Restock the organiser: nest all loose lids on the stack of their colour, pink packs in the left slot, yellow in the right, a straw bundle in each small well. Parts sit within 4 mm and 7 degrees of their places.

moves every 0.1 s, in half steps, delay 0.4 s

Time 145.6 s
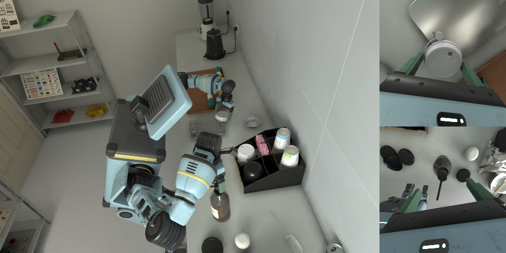C545 R496721392501600500542499409110e458692331 L513784552477597488430492571092e453732587

L534460385498550484500e557478438
L534462385497550486500e558474430
L536460385497550486500e557476422
L536462385499550486500e551478417
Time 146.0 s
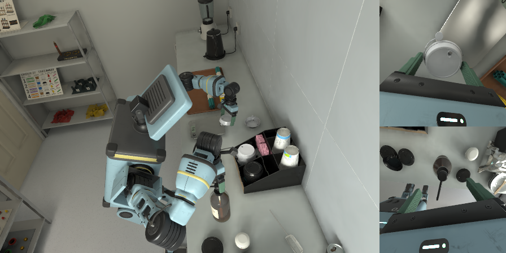C545 R496721392501600499542499409110e458692331 L519774530483598492456500590092e463728579

L536458387501550486500e548474407
L534468387503550486500e543478402
L534476385503550486500e535480399
L533490395503546488500e526488404
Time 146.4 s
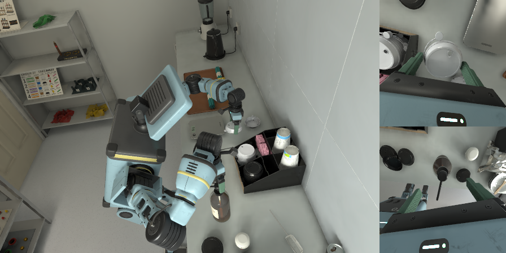C545 R496721392501600499542499409110e458692331 L527766504491599495493504600092e475723564

L528496410503538490500e519488412
L521502438503528492500
L512504461500518496500
L506504483500508498500
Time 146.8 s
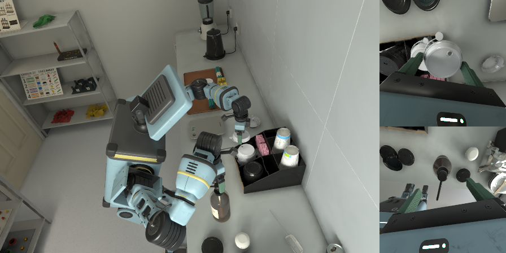C545 R496721392501600499542499409110e458692331 L534760480500600499531501595092e485718542

hold
hold
hold
L500506502
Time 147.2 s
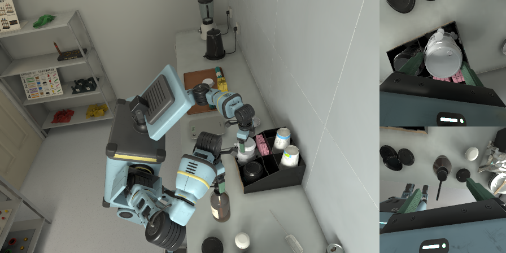C545 R496721392501600500542499409110e458692331 L538760467503600500548498588092e487717527

L500514502
L500522502
L500528502
L500532500498500500500
L500530500
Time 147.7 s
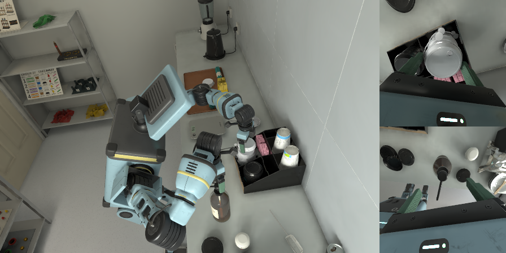C545 R496721392501600500542499409110e457692331 L538760467504600500548498587092e488717527

L500524502
L500518500
L500514500
L500512500
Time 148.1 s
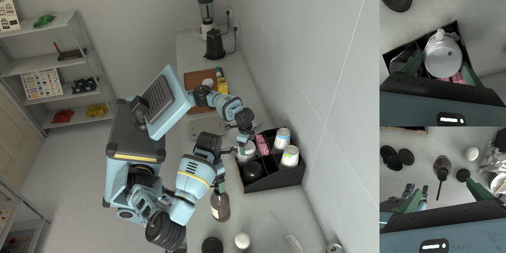C545 R496721392501600500542499409110e457692331 L538766467504600500548498588092e488720528

L500508500
L500506500500500500509
hold
hold
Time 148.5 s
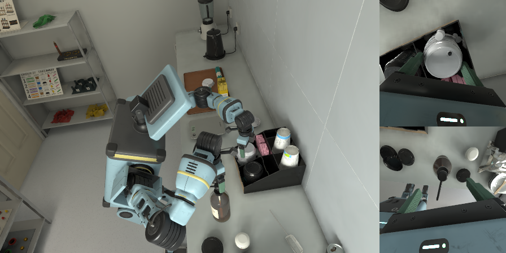C545 R496721392501600500542499409110e457692331 L538770467504600499548499588092e488723529

hold
hold
hold
L500492500
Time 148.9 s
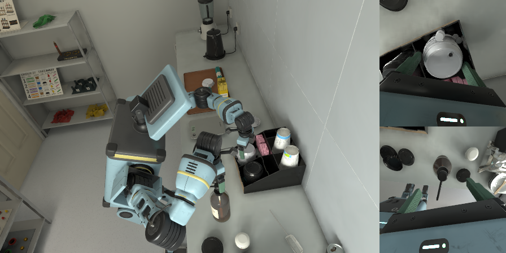C545 R496721392501600500542499409110e457692331 L538772467504600499548499588102e488724529

L500482500502498500500
L500470504502494500500
L499462512500486500500
L497460526502472500500
